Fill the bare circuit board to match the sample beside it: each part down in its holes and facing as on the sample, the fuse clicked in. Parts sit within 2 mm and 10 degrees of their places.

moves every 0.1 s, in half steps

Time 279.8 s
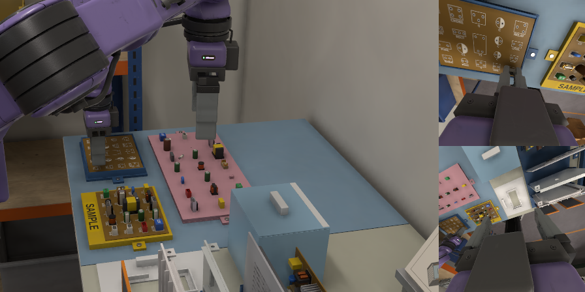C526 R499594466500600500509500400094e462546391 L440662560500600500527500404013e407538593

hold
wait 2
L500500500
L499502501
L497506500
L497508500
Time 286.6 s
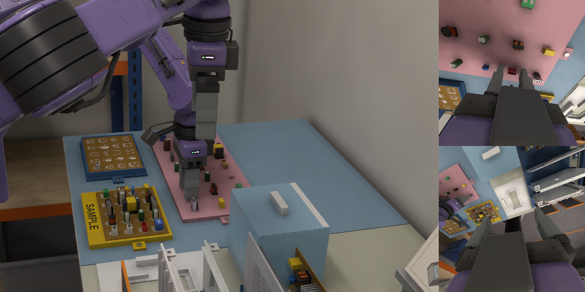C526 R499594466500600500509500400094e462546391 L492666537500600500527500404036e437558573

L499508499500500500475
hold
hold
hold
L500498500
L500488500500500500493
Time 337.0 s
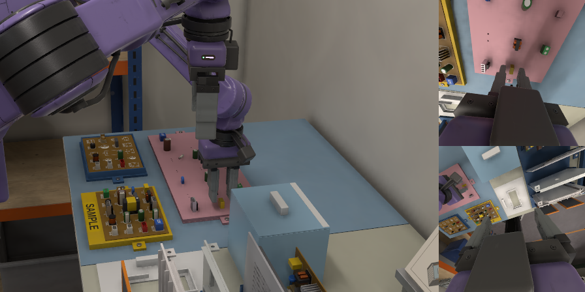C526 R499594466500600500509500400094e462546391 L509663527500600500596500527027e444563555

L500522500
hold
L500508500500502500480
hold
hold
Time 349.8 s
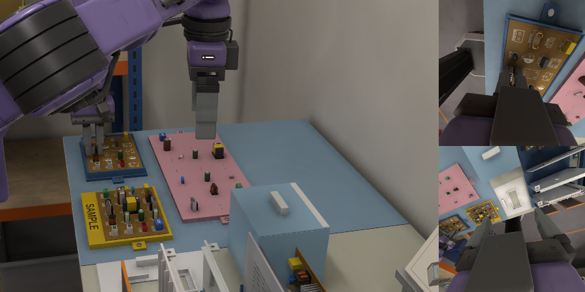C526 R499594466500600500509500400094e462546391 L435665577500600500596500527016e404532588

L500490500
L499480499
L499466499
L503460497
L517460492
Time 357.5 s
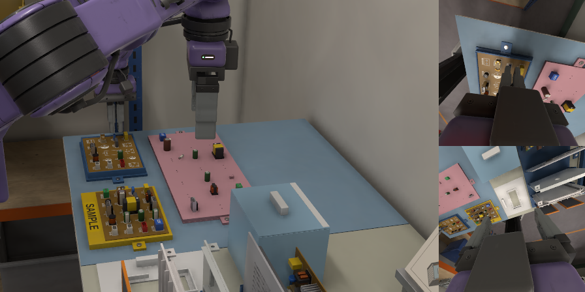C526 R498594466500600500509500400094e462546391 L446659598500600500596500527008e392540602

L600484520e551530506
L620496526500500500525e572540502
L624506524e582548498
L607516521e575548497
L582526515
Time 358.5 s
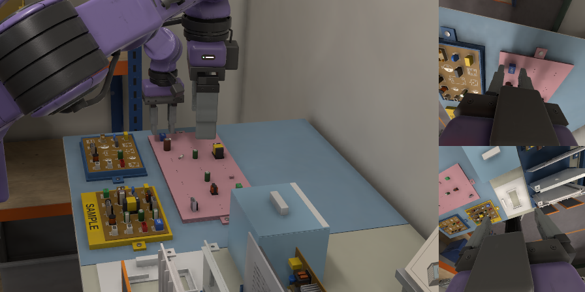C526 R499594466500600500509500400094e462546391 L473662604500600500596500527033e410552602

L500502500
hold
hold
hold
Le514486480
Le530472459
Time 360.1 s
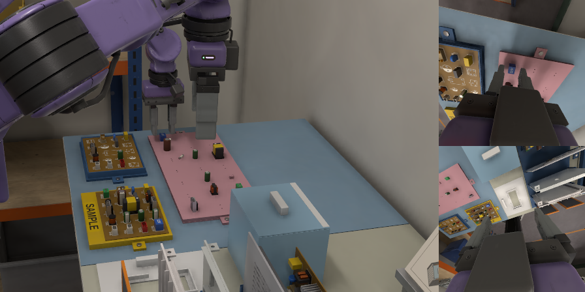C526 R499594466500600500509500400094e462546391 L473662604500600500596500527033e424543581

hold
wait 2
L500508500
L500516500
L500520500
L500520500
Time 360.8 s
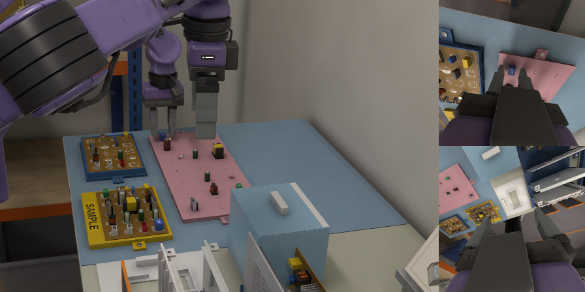C526 R499594466500600500509500400094e462546391 L473664604500600500596500527033e425544581

hold
L500508500500500500476
hold
hold
hold
L499498499
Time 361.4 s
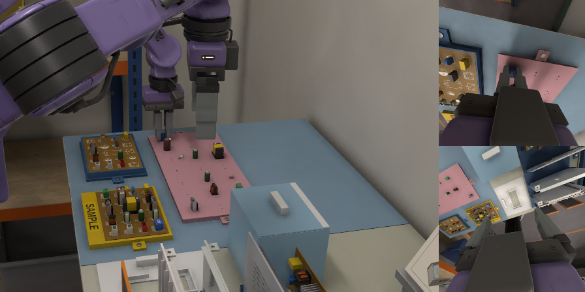C526 R499594466500600500509500400094e462546391 L473666604500600500596500527014e425545582

L499488499500500500494
L499476499
L499456496500508500500
L497442491500520500500
L495440483500542500500
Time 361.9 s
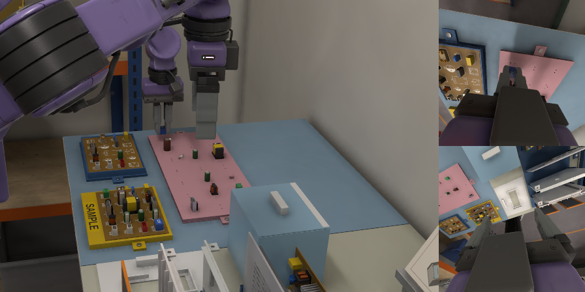C526 R499594466500600500509500400094e462546391 L473660603500600500598500521014e423542581

L490448473500564500500
L486466463500590500500
L484482455499610501500
L482492447499624501500
L481498443499632501500
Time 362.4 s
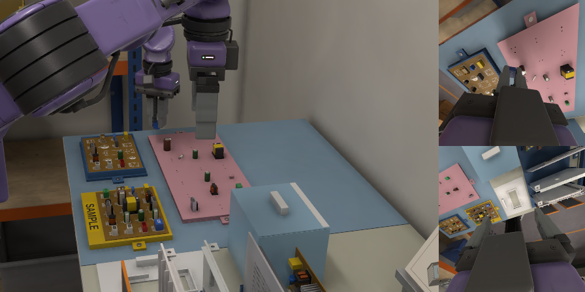C526 R499594466500600500509500400094e462546391 L470654596500600500591500459014e416536582

L481500443500636500500e468498533
L480500442500636500500e468502536
L480500442500636500500
L481500443500636500500
L481500443500636500500
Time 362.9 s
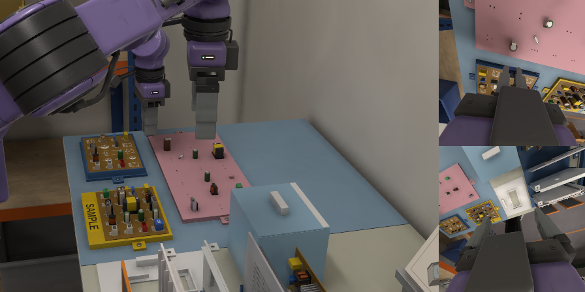C526 R499594466500600500509500400094e462546391 L466654585500600500524500403014e411536588

L481498443500638500500e478516538
L480498442499638501500e480520539
L480500442499636501500e482524539
L481500443500636500500e485526537
L481502446500632500500e490528532
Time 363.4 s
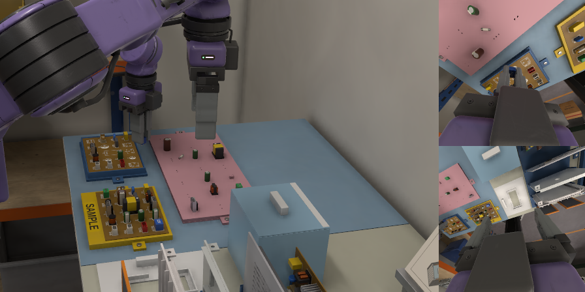C526 R499594466500600500509500400094e462546391 L463654573500600500438500421014e407540595

L484508449500620500500e497528528
L485518456500604500500
L489530469499578499500
L492540477499554499500
L496540487499532499500
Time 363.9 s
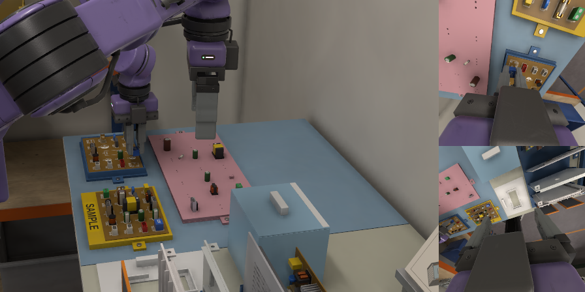C526 R499594466500600500509500400094e462546391 L460659566500600500405500469014e408545599

L497534494
L500522497500506500500
hold
hold
hold
hold
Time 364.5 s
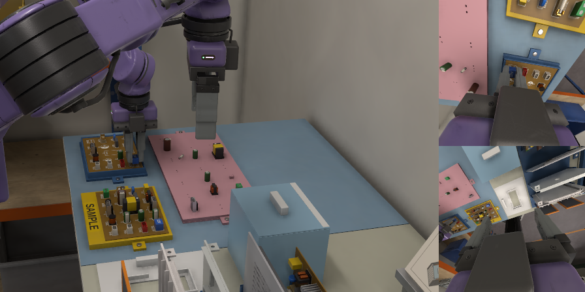C526 R499594466500600500509500400094e462546391 L460662566500600500404500473014e411548599

L499502501
hold
L499506501
L500508500
L500510500
L500510500
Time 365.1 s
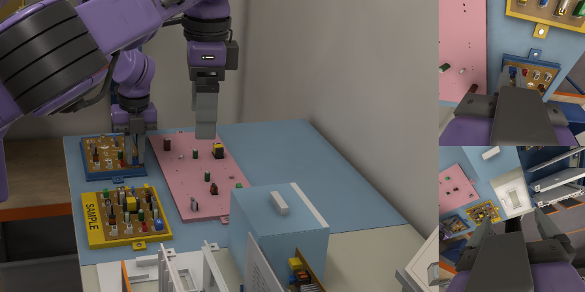C526 R499594466500600500509500400094e462546391 L460664566500600500404500473014e412548599

hold
hold
hold
hold
L500504500500500500510
L500504500500500500505
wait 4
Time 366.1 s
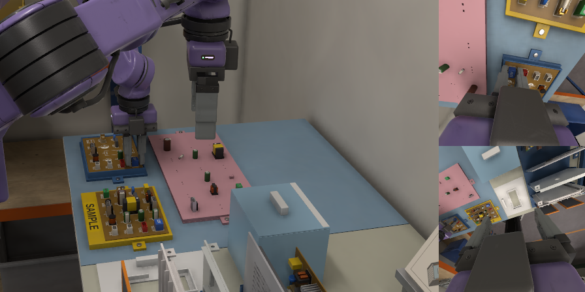C526 R499594466500600500509500400094e462546391 L460664566500600500404500473019e412549599

L500496500
L499486499
L499476499
L501464496
L510460487
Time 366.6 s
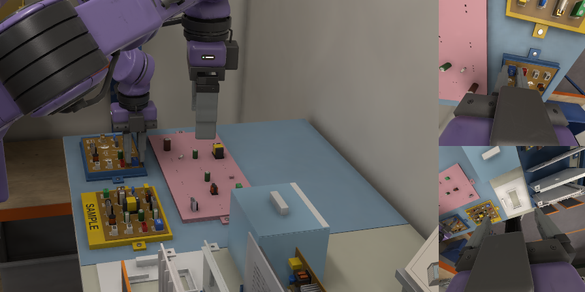C526 R499594466500600500509500400094e462546391 L460662566500600500404500473019e411547599

L523462472e506488486
L543472450e533496471
L565484423e562504451
L584492399500500500511e583512430
L598496380e596522415
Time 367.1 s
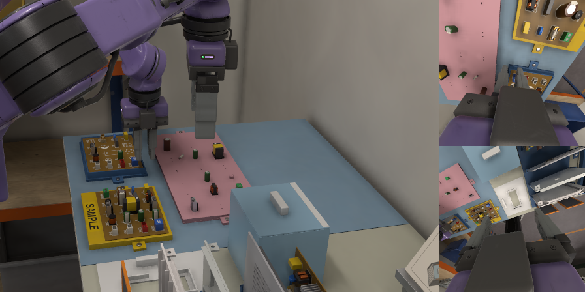C526 R498594466500600500509500400094e462545391 L468657556500600500404500473024e417546592

L605498367e599530401
L610500363e593540398
L604502369e584546399
L592506383e571548409
L574510406e553544426
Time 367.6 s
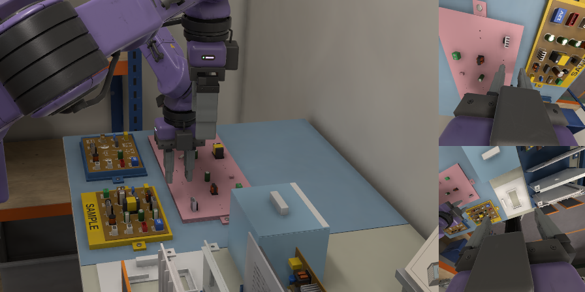C526 R499594466500600500509500400094e462546391 L488657532499600501404500473030e434553574

L553516431
L533518457
L517516478
L509512492
hold
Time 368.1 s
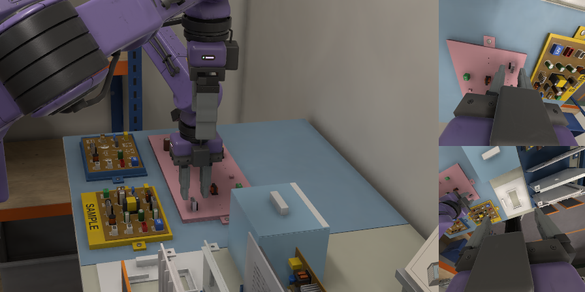C526 R499594466500600500509500400094e462545391 L495660523500600500404500473030e440558566

hold
L500502500
hold
hold
L499516501
L499530501
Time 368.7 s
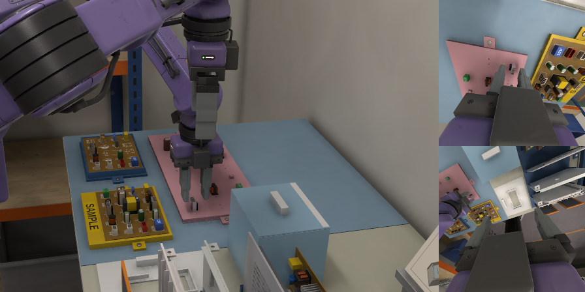C526 R499594466500600500509500400094e462546391 L495661523500600500404500473030e440559566

L499538501
L500536500
L499524499
L500514500500500500478
L500506500
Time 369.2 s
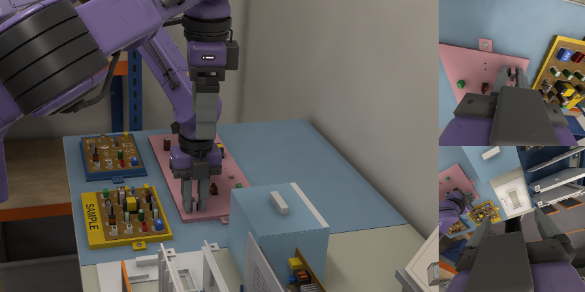C526 R499594466500600500509500400094e462546391 L495666523500600500404500473012e442562565

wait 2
L500500500
L500490500500500500495
L499476501
L497456506500492500500
L490442513500480500500
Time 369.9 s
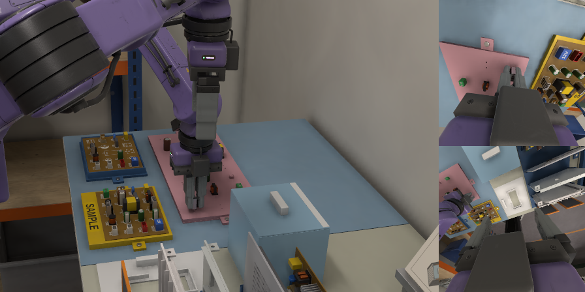C526 R499594466500600500509500400094e462546391 L495664523500600500404500473012e441560565

L481440527500458500500e471448519
L471448542500436500500
L458466560501410501500
L449482574500390503500
L445492584499376501500
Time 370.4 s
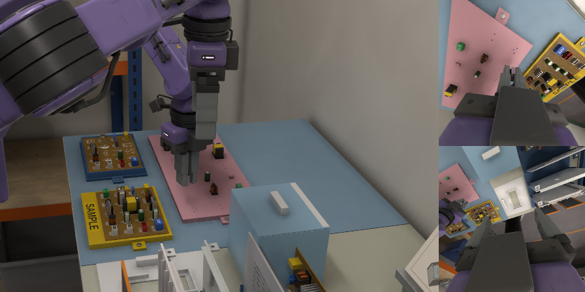C526 R499594466500600500509500400094e462546391 L490655531500600500424501435012e434549568

L441498588499368501500
L439498590500364500500e456442501
L438500591501362501500
L441498591501362501500
L439500592500362500500
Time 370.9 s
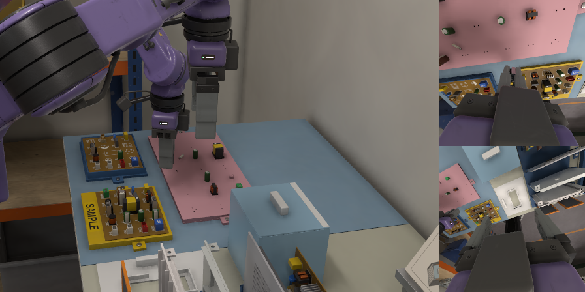C526 R499594466500600500509500400094e462545391 L478655548500600500502500400012e426538568

L441498591500364500500
L439500592500364500500
L441498591500364500500
L441500591500362500500
L439500590501364501500e475480494
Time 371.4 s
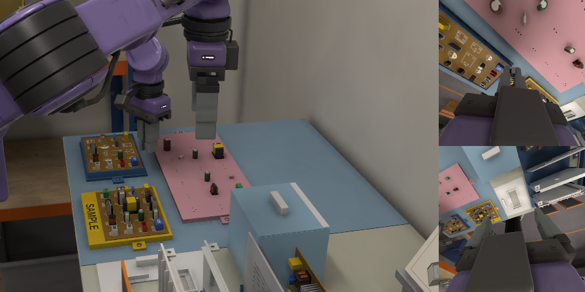C526 R499594466500600500509500400094e462545391 L467655565500600499580499440012e419531566

L441500588501368501500
L446508580501380501500
L455516569500396500500
L467530552500422500500
L475538535500446500500
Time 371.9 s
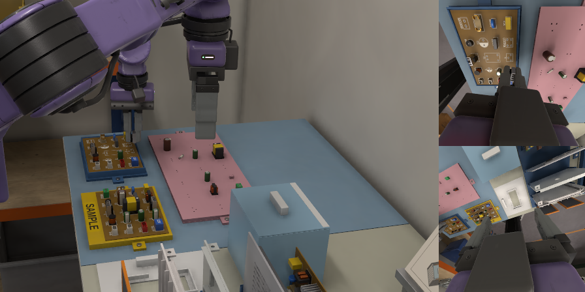C526 R499594466500600500509500400094e462546391 L457657580500600499599500513012e417529566

L484540521500470500500
L491536511
hold
hold
L500504500
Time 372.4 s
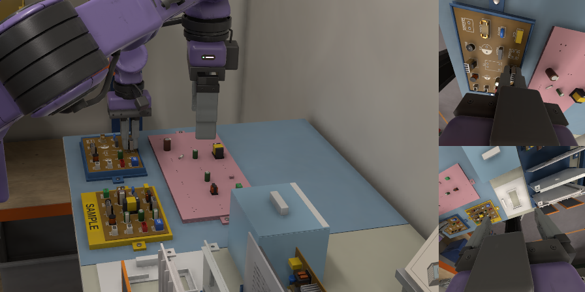C526 R499594466500600500509500400094e462546391 L455663583500600499597500526012e421533568

hold
hold
L500502500500498500500
L500504500
L500506500
L500508500
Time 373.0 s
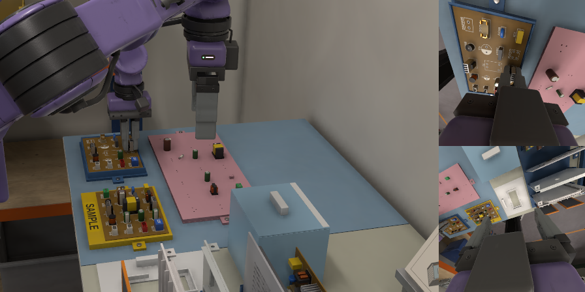C526 R499594466500600500509500400094e462546391 L455663583500600500596500527012e421533568

L500510500
L500512500
L500514500
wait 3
L500508500
L500504500
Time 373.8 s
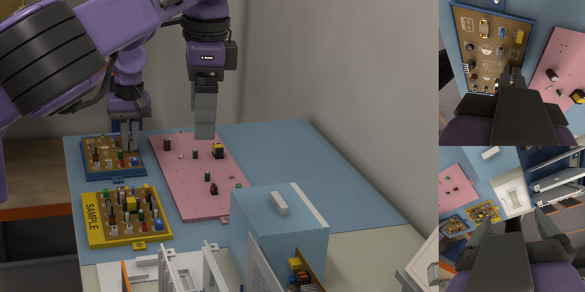C526 R498594466500600500509500400094e462546391 L455663583500600500596500527012e421533568

L500500500
L500498500
hold
hold
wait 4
L501502501
